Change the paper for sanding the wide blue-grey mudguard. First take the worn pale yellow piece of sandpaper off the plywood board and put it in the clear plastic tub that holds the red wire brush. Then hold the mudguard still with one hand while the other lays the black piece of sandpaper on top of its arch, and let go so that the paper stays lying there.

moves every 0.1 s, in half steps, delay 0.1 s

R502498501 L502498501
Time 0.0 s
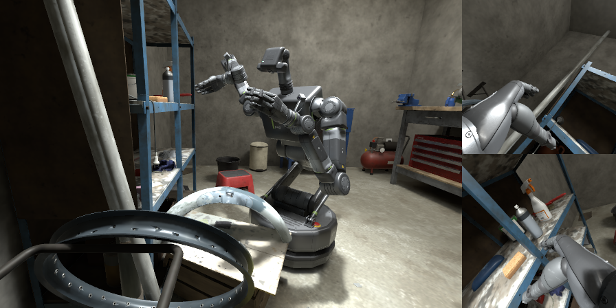C513 R459476546411534471470503595096t515488623i521606624m504606625r487607622l472604602e501438607 L518495445405483528519543588096t515512623i521394624m504394625r487393622l472396602e612579462

R502500501498500499500
R496508500493500496500
R488526497486502489500
R478548494477502480500e469522505
R471570490466504471500e459532511
R467590490455508462500e450546517
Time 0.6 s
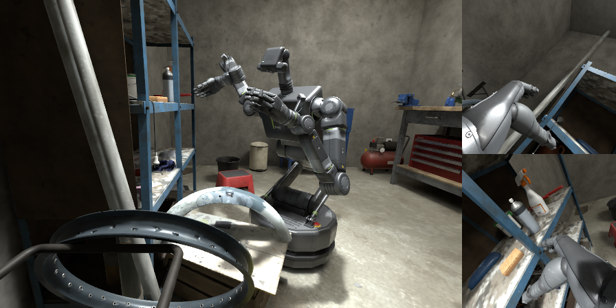C513 R456483545414539468472516595096t515488623i521606624m504606625r487607622l472604602e496442608 L518495445405483528519543588096t515512623i521394624m504394625r487393622l472396602e612579462

R469608486446516454500e441560521
R472626484441522446500e436574522
R482644480433532440500e435588524
R492656479431542436500e439598529
R506664478431554429500e443610529
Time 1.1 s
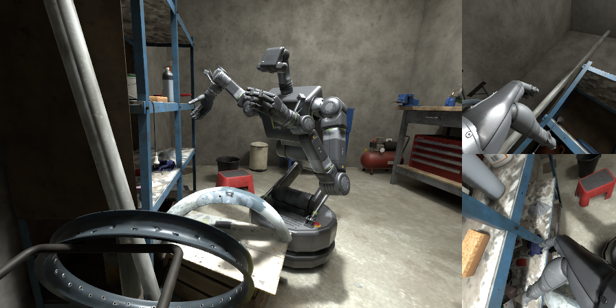C513 R449514540427555459507565575096t515488623i521606624m504606625r487607622l472604602e481461614 L518495445405484528519543588096t515512623i521394624m504394625r487393622l472396602e612579462

R520668475431564424500e452622530
R534666474436574420500e464628532
R549666473442582417500e477634531
R557654474449586417500e492636533
R564646475458590417500e505636531
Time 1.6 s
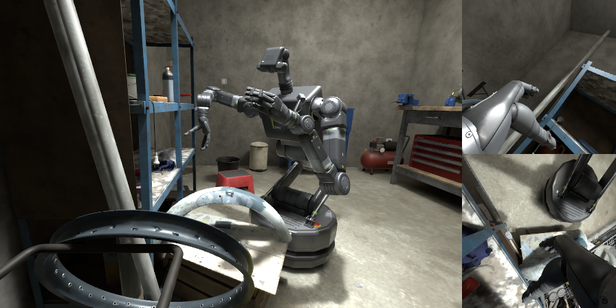C513 R457557534446576463580560507096t515488623i521606624m504606625r487607622l472604602e473492622 L518495445405484528519543588096t515512623i521394624m504394625r487393622l472396602e612579462

R569634478467592418500e519630530
R571622482475588420500
R572610485480584423500
R567598489485576431500
R563586491491570437500e545584518
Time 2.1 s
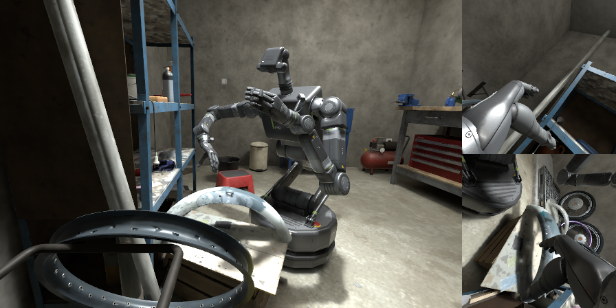C513 R475589530481594472575495434096t515488623i521606624m504606625r487607622l472604602e481521629 L518495445405484528519543588096t515512623i521394624m504394625r487393622l472396602e612579462

R555568493495558446500
R547554495496548456500
R539544497499538467500
R529528498500526477500
R516514500500514488500
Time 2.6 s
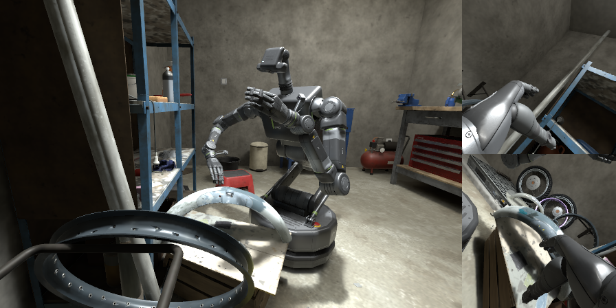C513 R488605528507595471533470410096t515488623i521606624m504606625r487607622l472604602e489533631 L518495445405484528519543588096t515512623i521394624m504394625r487393622l472396602e612579462

hold
hold
R502498501500500500500
hold
R500498500t500501500i500499500m500499500r500499500l500499500
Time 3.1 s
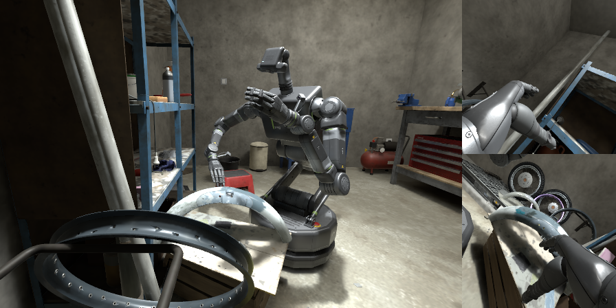C513 R489606528509595470527469409096t515488623i521606624m504606625r487607622l472604602e490534631 L518495445405483528519543588096t515512623i521394624m504394625r487393622l472396602e612579462

R483510493498498499500t500506501i500494501m500493500r500493500l500495503
R461528484494498499500t500511501i500489501m500488500r500488500l500492504
R446554470494504499500t500515501i500486501m500488500r500488500
R446576458497512501500t500513500i500488500m500488500r500488500l501493503
R461592449503518502500t500512500i500489500m500488500r500488500l501493503
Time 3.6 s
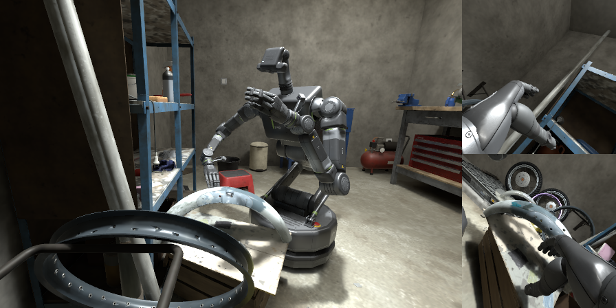C513 R480616523509594468525466409072t515504624i521589626m504591625r488591622l472595607e493547625 L518495445405484528519543588096t515512623i521394624m504394625r487393622l472396602e612579462

R475600444510524503500t500513500i500489500m500488500r500488500l500489502
R482590445517522503500t500513500i500489500m500488500r500488500l500486501e494556431
R478574447526518504500t500510500i500488500m500488500r500488500l500488500e478540427
R473552451532510505500t500508500i500495500m500493500r500495500l500489500
R471534459534506506500t500502500i500495500m500495500r500495500l500495500
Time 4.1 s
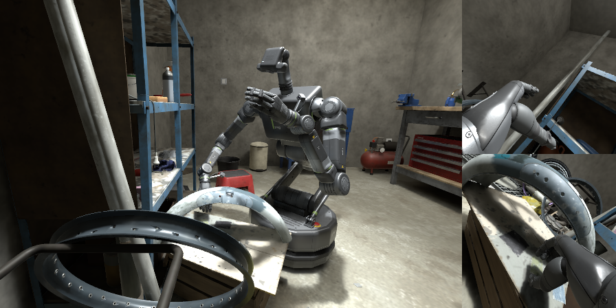C513 R474637510503598482511482402037t515521624i521573626m504573625r488573622l473576609e490560607 L518495445405484528519543588096t515512623i521394624m504394625r487393622l472396602e612579462

R472520469532502505500t500503500i500497500m500497500l500496500
R477512480526500504500t500503499i500496499r500497500
R487506487515500502500t500499500i500499500r500499500l500499500
Rt500503500i500498500m500499500
Rt501510498i500495499m500497499
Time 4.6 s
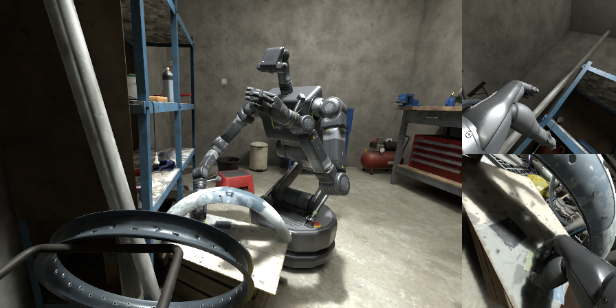C513 R469641506501600500510500401032t515523624i521569625m504570625r488570622l473572609e487563597 L518495445405483528519543588096t515512623i521394624m504394625r487393622l472396602e612579462

Rt500501500i500501500m500499500
Rm500501500
hold
Ri500501500
R502494501
hold
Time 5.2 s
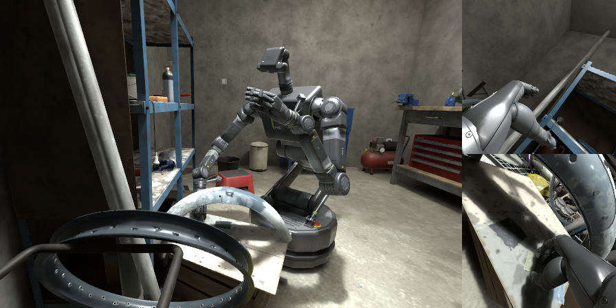C513 R469641506501600500510500401030t515525624i521570625m504570625r488570622l473572609e487563597 L518495445405483528519543588096t515512623i521394624m504394625r487393622l472396602e612579462

hold
hold
R502500497
R506504485
R510508476501500503500
R511510474
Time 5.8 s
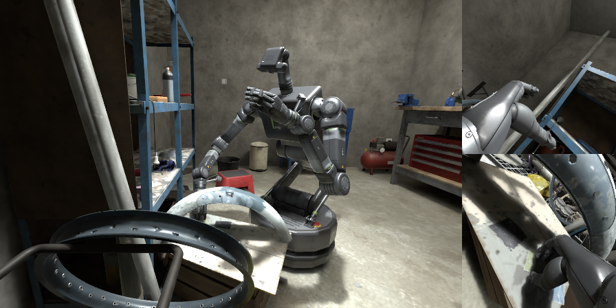C513 R469641505501600500510500401030t515525624i521570625m504570625r488570622l473572609e487564595 L518495445405483528519543588096t515512623i521394624m504394625r487393622l472396602e612579462

R507508481
R504506489
R502504497
R502502501
R502502501
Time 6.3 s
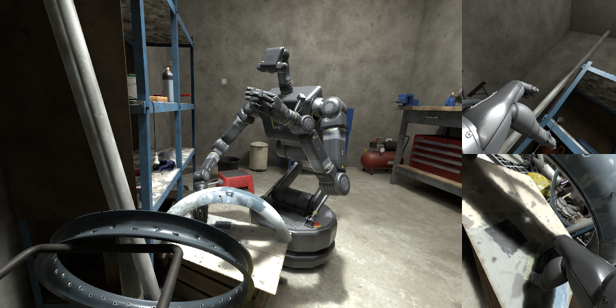C513 R470644501500600500510501401030t515525624i521570625m504570625r488570622l473572609e488566593 L518495445405483528519543588096t515512623i521394624m504394625r487393622l472396602e612579462

R500502500
R500504500
R500502500
R502502501
R502504501
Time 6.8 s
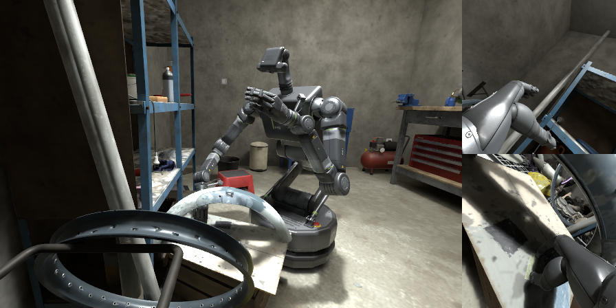C513 R470645501499600500510500401031t515524624i521570625m504570625r488570622l473572609e488566592 L519495445405483528519543588096t515512623i521394624m504394625r487393622l472396602e612579462

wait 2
Ri500499500m500499500r500499500l500499500
R501504503500498500500t500504500i500495500m500495500r500495500l500495500
R502504504500496500500r500495500
R502502504500494500500i500495500m500495500r500495500l500495500
Rt500505500i500495500m500495500r500495500l500495500
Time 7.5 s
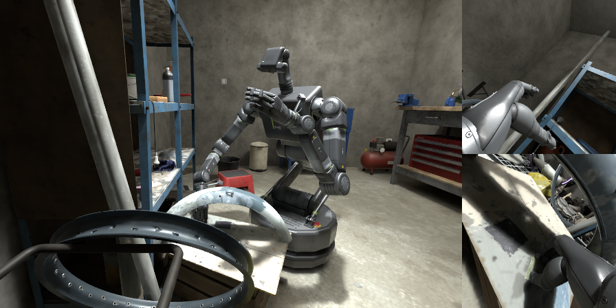C513 R470645501500600500512501401025t515526624i521566625m504565625r488566622l473568609e488566592 L519495445405483528519543588096t515512623i521394624m504394625r487393622l472396602e612579462

Ri500495500m500495500r500495500l500495500
Rt500505500i500494500m500495500r500495500l500495500
R502502501t500506500i500494500m500495500r500495500l500495500
R502500501t500506500i500494500m500495500r500495500l500495500
Rt500507500i500493500m500495500r500494500l500495500
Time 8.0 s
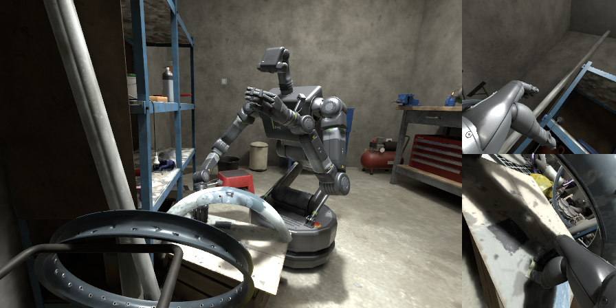C513 R470645501499600501513501401016t515528625i521560626m504559625r488559622l472561609e488566592 L519495445405483528519543588096t515512623i521394624m504394625r487393622l472396602e612579462

Rt500508500i500493500m500494500r500494500l500495500
Rt501509499i500492499m500494500r500494500l500495500
Rt501510499i500492498m500494500r500494500l500495500
Rt501510499m500494499l500495500
Rt501509498m500498499
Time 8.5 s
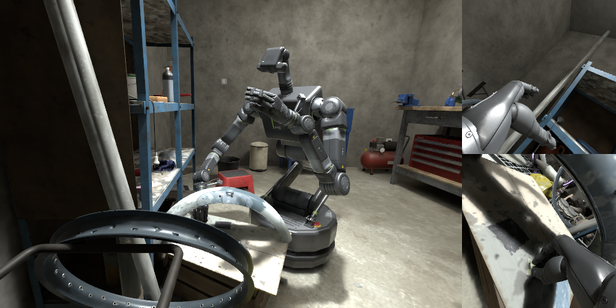C513 R470644501499600501513501401001t515535626i522551626m504550626r487549622l472552609e488566592 L518495445405483528519543588096t515512623i521394624m504394625r487393622l472396602e612579462

Rt501514496i499492497m500497498
Rt501518494i499490496m500496498
hold
R502498501
R502488504t501517494
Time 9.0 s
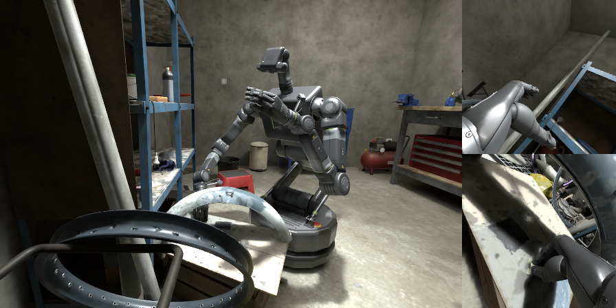C513 R470644501499600501513501401000t515536626i523550625m503550626r488547622l472549609e488566592 L518495445405483528519543588096t515512623i521394624m504394625r487393622l472396602e612579462

R503478507
R501472514
R500476519
R497482512
hold
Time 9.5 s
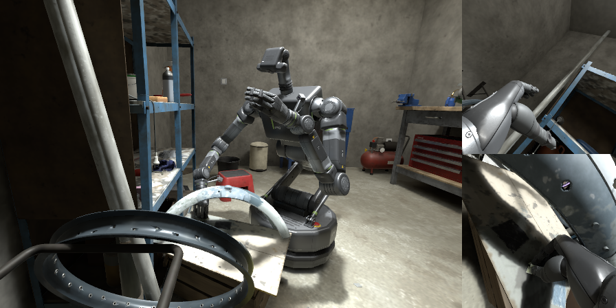C513 R470640504500600500513500401000t515536626i523549625m503550626r488547622l472549609e487564596 L518495445405483528519543588096t515512623i521394624m504394625r487393622l472396602e612579462

hold
hold
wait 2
Lt500502500i500497499m500499500
Lt500509496i500490495m500494497r500497499l500499499
Lt500516491i500483489m500487492r500492495l499494496
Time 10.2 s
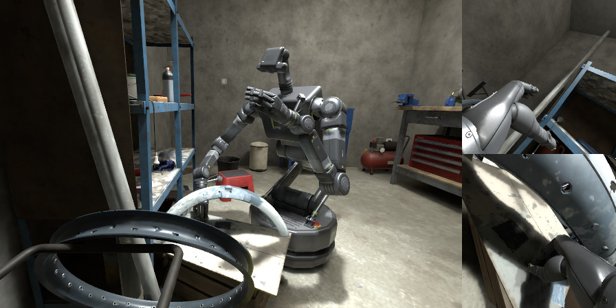C513 R470640504500600500513500401000t515537626i523549625m503549626r488547622l472549609e487563596 L518495445405483528519543588096t515514622i521392624m504393625r487393622l472396602e612579462

Lt503519487i500480485m500480486r500483488l498487490
Lt500515488i500485488m500486489r500481486l498484486
Lt500509492i500492492m500491492l498486486
Lt497503496m500495495r500492494l499491490
Lt498501498r500497497
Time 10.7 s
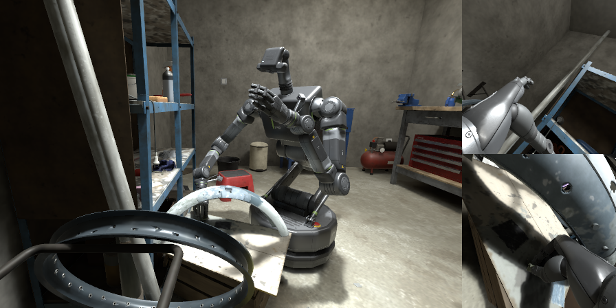C513 R470640504500600500513500401000t515537626i523549625m503549626r488547622l472549609e487563596 L518495445405483528519543588096t515536607i521371607m504372609r487371606l470379588e612579462

Lt500500499m500498499
L516516500492500502500l499497496
L535542504480502502500
L555568505469504501500
L568582508464506502500
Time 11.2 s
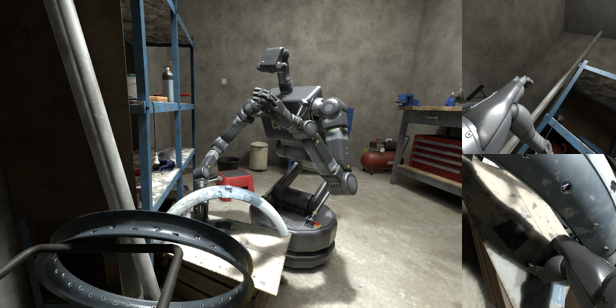C513 R470640504500600500513500401000t515537626i523549625m503549626r488547622l472549609e487563596 L524502446406486531519553583096t515536606i521370607m504369608r487369604l470377586e628578462

L574590509459506503500
L573592511459506503500
L573594511457506502500
L572594512459508503500
L570592511459508503500e574444509
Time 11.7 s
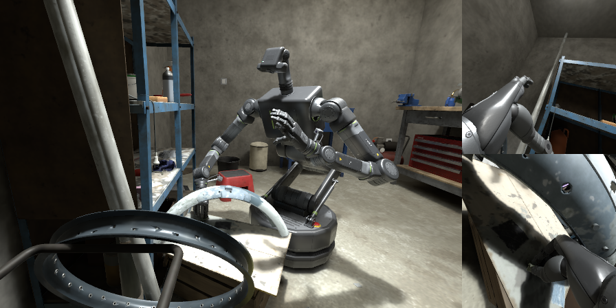C513 R470640504500600500513500401000t515537626i523549625m503549626r488547622l472549609e487563596 L540523448407496537521576561096t515536606i521370607m504370608r487369604l470377585e659566462

L567594509457508502500
L558592504457508502500
L548592501458508501500
L536590498459510499500
L525588494458510496500
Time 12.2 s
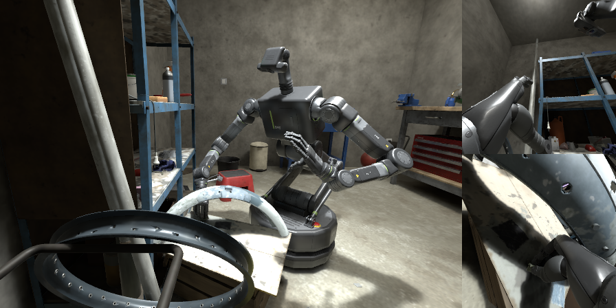C513 R470640504500600500513500401000t515537626i523549625m503549626r488547622l472549609e487563596 L555549450410510543523594526096t515536606i521370607m504370608r487369604l470376585e672554462

L512584488458512496500
L500584484459512494500
L488580481460512493500
L477578477460512493500
L467578473461512491500
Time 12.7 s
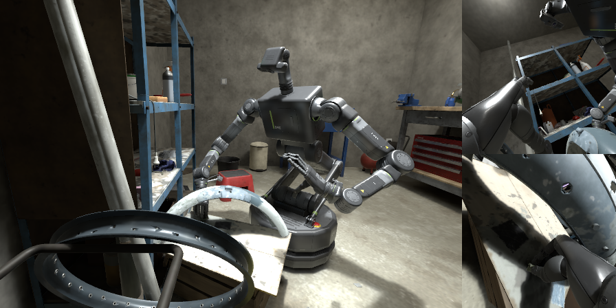C513 R470640504500600500513500401000t515537626i523549625m503549626r488547622l472549609e487563596 L555570445415529545528595490096t515536606i521370607m504370608r487369604l470376585e664556454

L459576471461514491500
L457574470460514488500
L455574471459512490500
L455574471459512490500
L455574471461512491500
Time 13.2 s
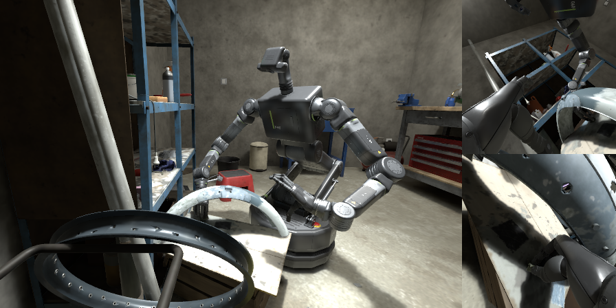C513 R470640504500600500513500401000t515537626i523549625m503549626r488547622l472549609e487563596 L544591438423550540532584456096t515536606i521370607m504370608r487369604l470376585e647561444

L456574469459512490500
L456574472461512491500
L455572473461512491500
L457570474464512490500
L467558478468510491500
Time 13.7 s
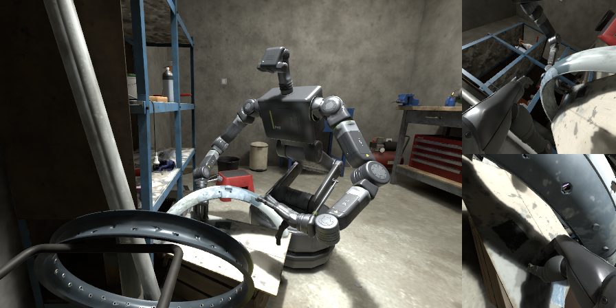C513 R470640504500600500513500401000t515537626i523549625m503549626r488547622l472549609e487563596 L533610430432567529531563429096t515536606i521370607m504370608r487369604l470376585e628563438

L475544483475508495500
L485524491485504498500
hold
L500500500498500499500
hold
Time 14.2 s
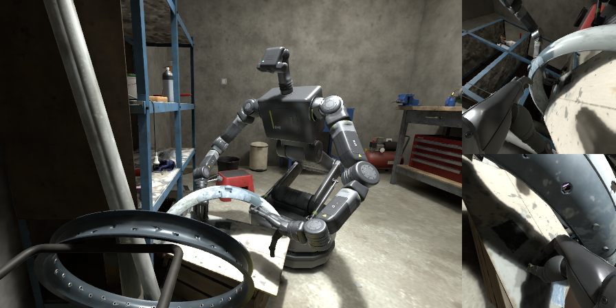C513 R470640504500600500513500401000t515537626i523549625m503549626r488547622l472549609e487563596 L530617428435572524530553421096t515536606i521370607m504370608r487369604l469376584e621562437

hold
hold
hold
L502494501
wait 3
L502480529490502497500
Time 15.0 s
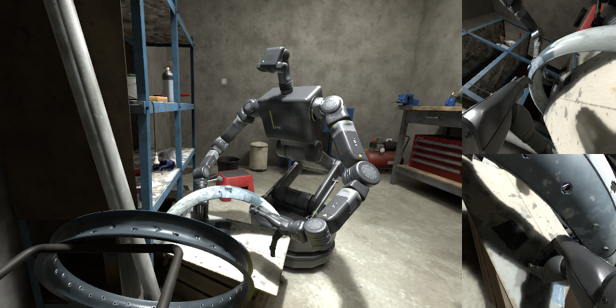C513 R470640504500600500513500401000t515537626i523549625m503549626r488547622l472549609e487563596 L530616428435572523530553421096t515536606i521370607m504370608r487369604l469376584e622562437

L505462559482506492500
L510444589475510487500e571482493
L511438602473512486500
L510436608471514485500
L510434608471514485500
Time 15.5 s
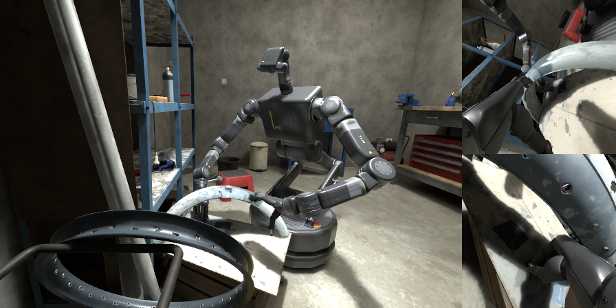C513 R470640504500600500513500401000t515537626i523549625m503549626r488547622l472549609e487564596 L532607445443581514528535411096t515536606i521370607m504370608r487369604l469376584e634559436

L509438610470514487500
L509442615469514486500
L505458612468514483500
L503476609466516482500
L500496602466516482500
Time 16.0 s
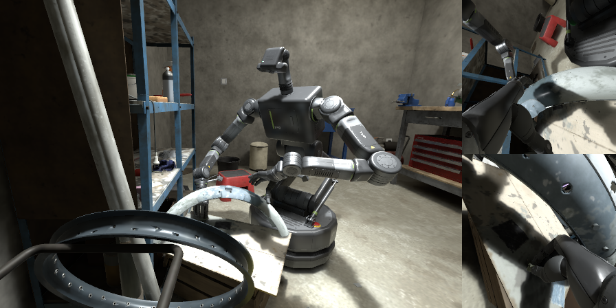C513 R470640504500600500513500401000t515537626i523549625m503549626r488547622l472549609e487564596 L534594474456590495519503402096t515536606i521370607m504370608r487369604l469376584e630553429

L498510594466514482500
L494520580470512484500
L492528568472510488500
L490536541482506492500
L488542516491504495500
